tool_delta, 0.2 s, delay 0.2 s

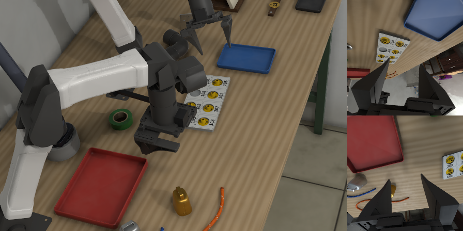R -169 976 895, -4 100 3, 38 -1 92, 75. L -6 980 1208, 18 83 -52, 98 -22 -1, 75. Camera 1083, -8 71 70, 99 12 0

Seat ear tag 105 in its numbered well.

done
